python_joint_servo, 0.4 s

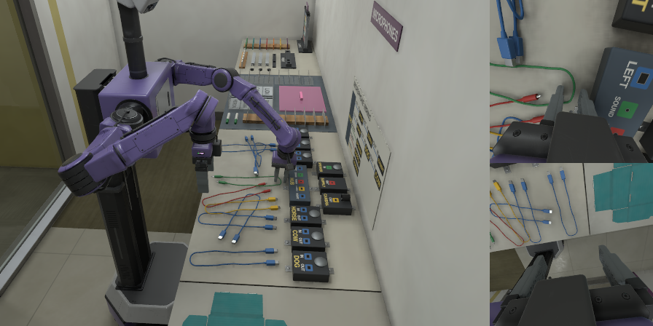R joints 78 98 129 120 -14 -147 85, 346 -429 330, 0 0 -100, 0 -100 0, 94. L joints 99 -18 19 46 0 -74 143, 574 21 21, -10 9 -99, 99 0 -10, 28. Torso joints 766. Base. Camera 508 -1311 951, -5 84 -54, 100 6 0
right.servo_j([1.358, 1.708, 2.258, 2.094, -0.253, -2.572, 1.491])
right.gripper.move(0.094)
left.servo_j([1.731, -0.315, 0.324, 0.798, -0.001, -1.283, 2.491])
left.gripper.move(0.028)
torso.move(0.766)
base.move(0.000, 0.000, 0.000)

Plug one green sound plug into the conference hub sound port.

right.servo_j([1.358, 1.709, 2.257, 2.094, -0.253, -2.571, 1.490])
left.servo_j([1.782, -0.312, 0.336, 0.841, 0.012, -1.291, 2.499])
